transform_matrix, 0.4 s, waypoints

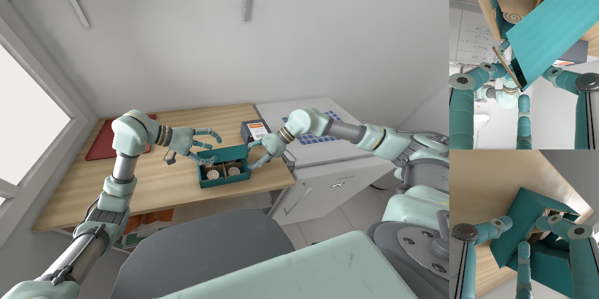R 419 -218 921, 3 65 -76, 4 76 65, 37, tips 0 -26 147, 23 13 147, -24 13 146. L 444 -73 1019, 0 -84 -55, 79 33 -51, 50, tips 0 32 146, 30 -17 147, -28 -16 147. Base. Head -15 48. Camera 100 -22 1399, 64 -17 -75, -26 -97 0
right matrix: -0.999 0.039 0.033 0.419 0.051 0.759 0.649 -0.218 0.000 0.650 -0.760 0.921; gripper: 0.037; thumb: 0.000 -0.026 0.147; index: 0.023 0.013 0.147; middle: -0.024 0.013 0.146
left matrix: -0.611 0.791 -0.003 0.444 0.435 0.332 -0.837 -0.073 -0.661 -0.513 -0.547 1.019; gripper: 0.050; thumb: 0.000 0.032 0.146; index: 0.030 -0.017 0.147; middle: -0.028 -0.016 0.147
base: 0.000 0.000 0.000
head: -0.261 0.838

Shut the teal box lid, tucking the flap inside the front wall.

right matrix: -0.999 0.040 0.033 0.420 0.052 0.764 0.643 -0.218 0.000 0.644 -0.765 0.919; index: 0.024 0.009 0.147; middle: -0.026 0.011 0.147
left matrix: -0.586 0.810 0.006 0.445 0.454 0.334 -0.826 -0.073 -0.671 -0.482 -0.563 1.014; index: 0.031 -0.011 0.146; middle: -0.028 -0.017 0.147
